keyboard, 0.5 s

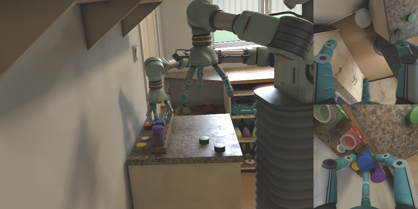R -34 450 1280, -1 100 0, 30 0 -95, 54, tips 0 -35 147, 30 18 147, -31 18 147. L 130 251 944, 0 100 0, -5 0 100, 142, tips 0 82 147, 71 -41 147, -71 -41 147. Base. Camera 568, -3 28 96, 100 10 0

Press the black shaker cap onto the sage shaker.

R> d75 f1 s35 x1
